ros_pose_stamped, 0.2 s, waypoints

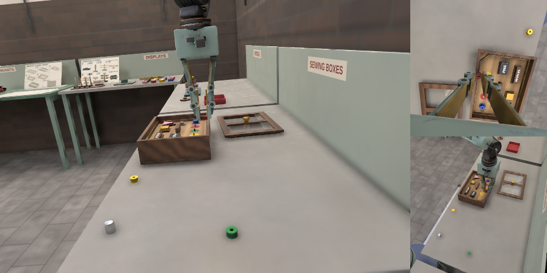R 643 -496 129, -2 0 -100, 1 100 0, 20. Base. Camera -211 -519 328, 95 3 -31, 0 -100 -9
pose: {position: {x: 0.6425, y: -0.4962, z: 0.1293}, orientation: {x: -0.006, y: -1.000, z: 0.002, w: 0.008}}
gripper: {position: 0.0196}
base: {forward: 0.0000, left: 0.0000, turn_left: 0.000}

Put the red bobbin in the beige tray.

pose: {position: {x: 0.6950, y: -0.4795, z: 0.1253}, orientation: {x: -0.006, y: -1.000, z: 0.001, w: 0.001}}
gripper: {position: 0.0108}
